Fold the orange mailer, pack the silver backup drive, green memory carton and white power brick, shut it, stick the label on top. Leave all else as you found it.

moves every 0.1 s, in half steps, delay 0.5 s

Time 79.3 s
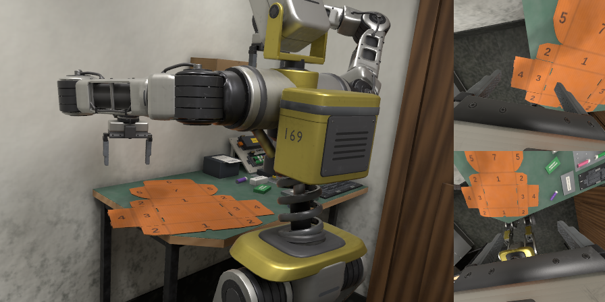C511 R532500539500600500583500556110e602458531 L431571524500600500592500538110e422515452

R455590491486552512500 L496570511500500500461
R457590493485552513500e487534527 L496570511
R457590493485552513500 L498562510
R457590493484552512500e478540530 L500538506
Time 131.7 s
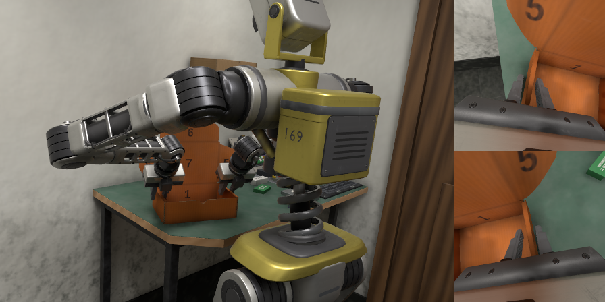C511 R507593545477581554592500539026e574521554 L456593522479582553592498539025e423539437

R569504546474566525500 L433464445459468472500
R569504546474566525508 L434464446459468472504
R568504547474566525500 L434462446459468472500
R568504547476566524513 L452468457469474477500
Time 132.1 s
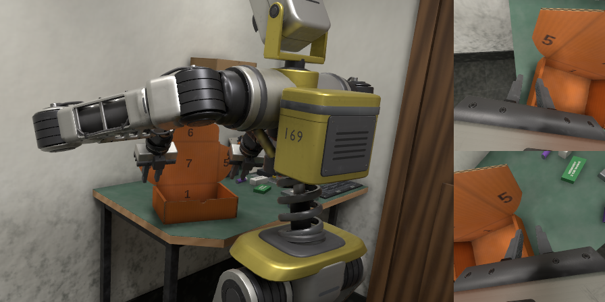C511 R520581550482584551598514512026e591515554 L447577514482590539587496550028e418528432

R566504545476566524500 L479484479485488489500
R565504544477566523513 L496498495
R565504544479568518500
R562502544481570514513e530488479
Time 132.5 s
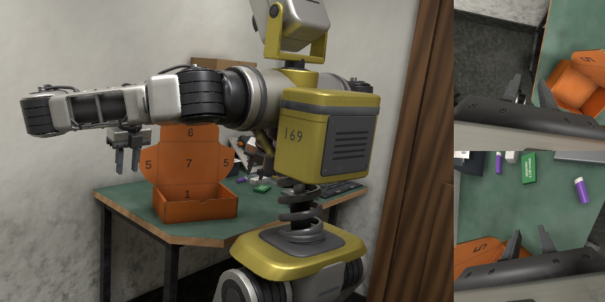C511 R533582558488590542590528466034e607515550 L434570503494599511573496568035e416522429

R560502541482570510500e519488486 L500502500500500500500
R558502539483570507512
R560504538483572507500
R558504539484572506511
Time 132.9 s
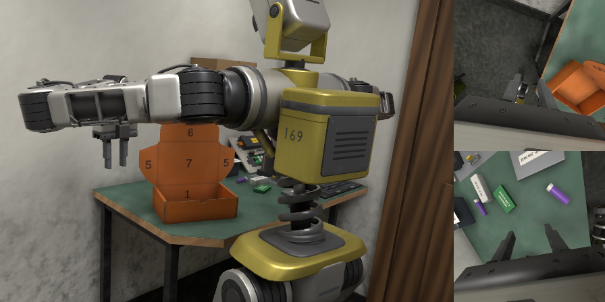C511 R548582568490595531555531422061e622513542 L429567499502600501567498574035e415520428

R558502539483572505500
R557504538483572505500
R557506538483572505500
R549524534486562505500
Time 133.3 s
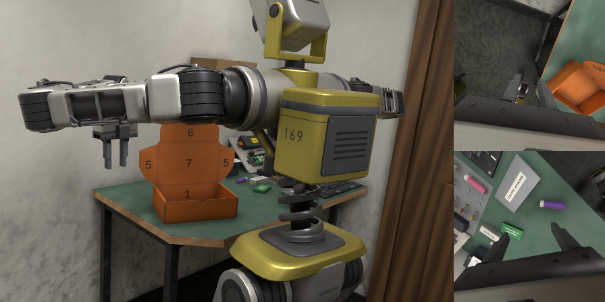C511 R563583578497598519496519402086e628511537 L429567499502600501567498574035e415520428

R534554526490546504500
R522558516496526501500
R508530506498510501500
R501506502500502500500
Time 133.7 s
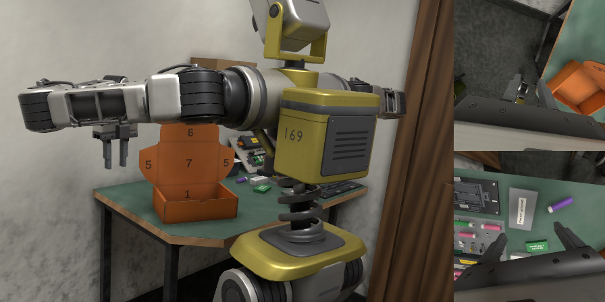C511 R574584586500600508450507414096e628511537 L429567499502600501567498574035e415520428

hold
hold
hold
hold
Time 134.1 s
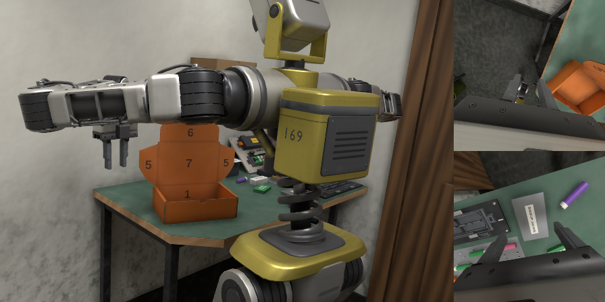C511 R581593591499600501426500433096e626514538 L429567499502600501567498574035e415520428

R500498497
hold
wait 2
R493532492
R490562485500502500500
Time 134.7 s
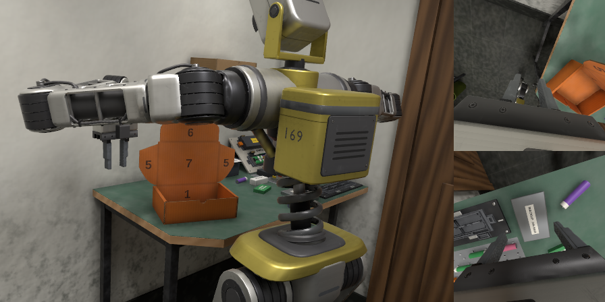C511 R581593591499600501426500432096e626514538 L429567499502600501567498574035e415520428

R494566490e481510514
R497554497e481510514
R498534501e488512508
R500516500
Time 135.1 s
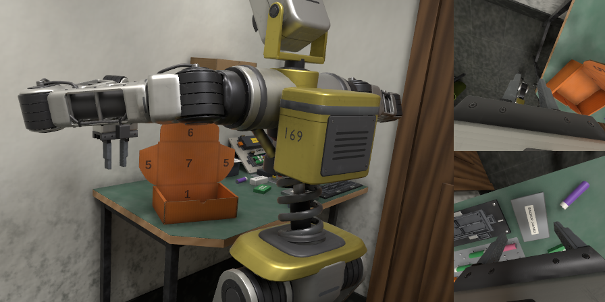C511 R580595590499600501426500432096e626514539 L429567499502600501567498574035e415520428

R500504500
R500502500
hold
R500500500500500500477
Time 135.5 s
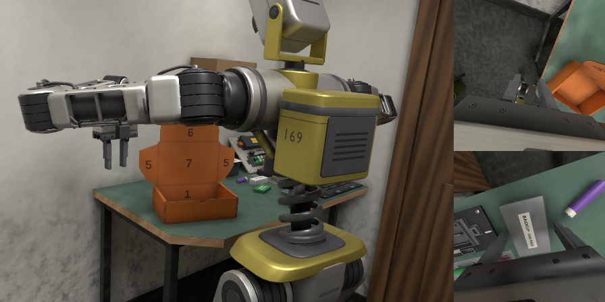C511 R579607588499600501426500433096e623516541 L429567499502600501567498574035e415520428

hold
hold
hold
hold
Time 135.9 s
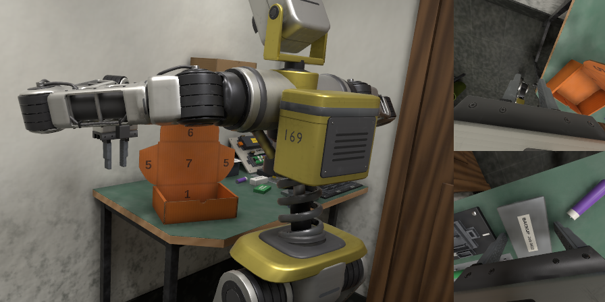C511 R580608588499600501426500433096e622517541 L429567499502600501567498574035e415520428

R500500500500500500495
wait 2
R500486500
R500468500
R500438500500498500500
R499414496500492500500
R487408488500478500500
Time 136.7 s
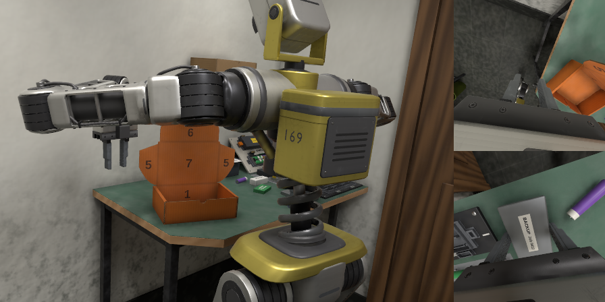C511 R580608588499600501426500433078e622517541 L429567499502600501567498574035e415520428

R472420474500464500500
R453450459499446498500
R440478446500432497500
R434494443502426499500
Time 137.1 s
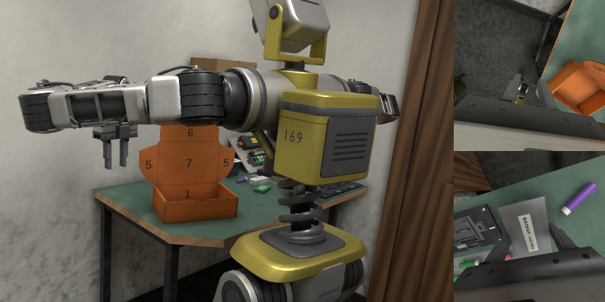C511 R579596588499600502428500431078e626514539 L429567499502600501567499574035e415520428

R436498442500426500500
R434500440500426500500e476498518
R433500442500428500500
R433500442500428500500
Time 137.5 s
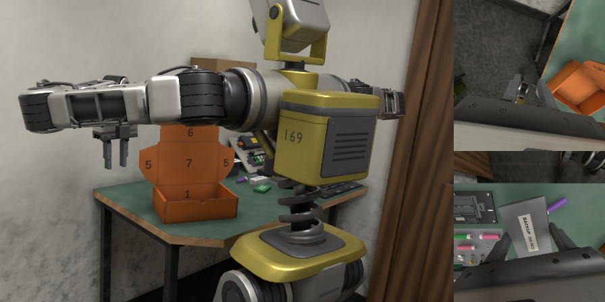C511 R572584581499600501453501412078e628512537 L429567499502600501567499574035e415520428

R434502440499426498500
R436500442499426498500
R434500443500428500500
R431500443500428500500e437500528
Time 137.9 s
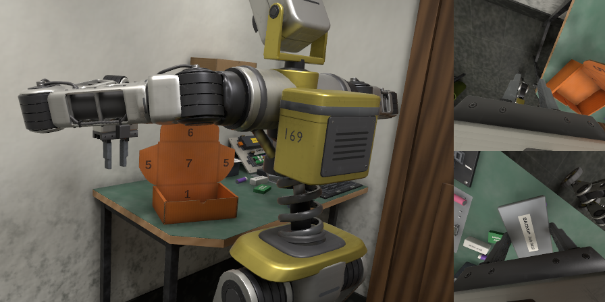C511 R556584567499600502515502401078e622512542 L429567499502600501567498574035e415520428

R428498446500426500500
R421498452500428500500
R415498458500432500500
R410498464500434500500
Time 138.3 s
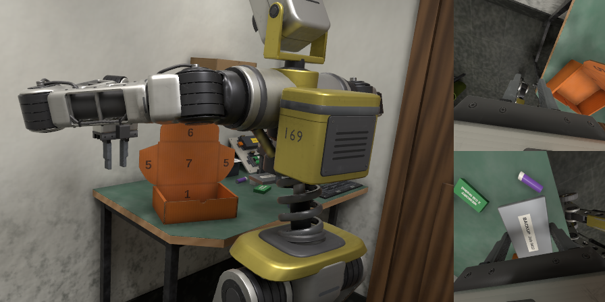C511 R543584556500600501560501420078e615513546 L429567499502600501567499574035e415520428

R410498470502436499500
R408498471502438499500
R408500474501440502500
R413510480501444502500
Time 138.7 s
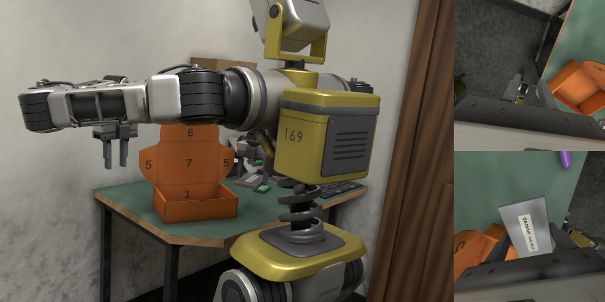C511 R524584543499600501595501470078e594514553 L429567499502600501567499574035e415520428

R424518487500452500500
R455514494500472500500
hold
hold
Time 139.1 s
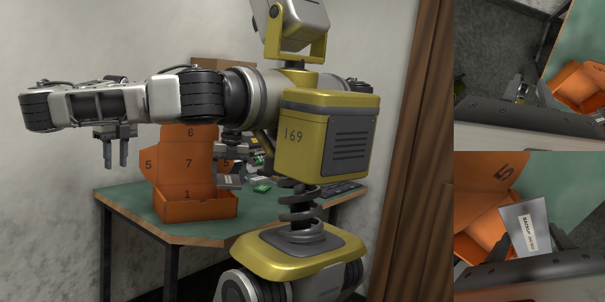C511 R506584538500600501599500512078e577515555 L429567499502600501567499574035e415520428

R503500500
hold
hold
R500532503
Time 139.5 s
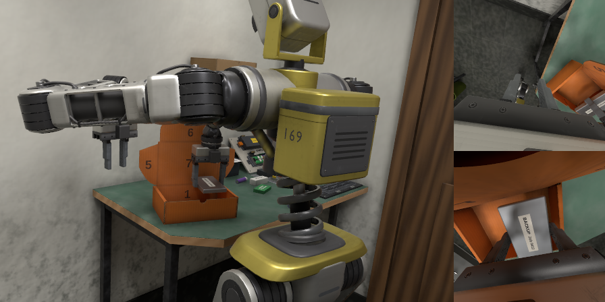C511 R493587535500600502592500539078e562517552 L429567499502600501567498574035e415520428

R498566504
R497580505
R497574505
R498552504
R500528503
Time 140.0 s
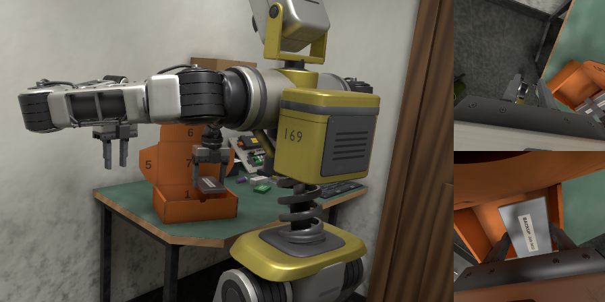C511 R493587535499600502592500539078e562517552 L429567499502600501567498574035e415520428

R500512500
R500506500500498500510
R500502500500498500508
hold
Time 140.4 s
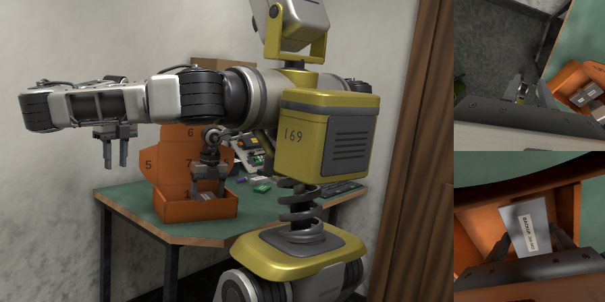C511 R493603536500600501592500539078e560526550 L429567499502600501567498574035e415520428

R500500500
hold
hold
hold
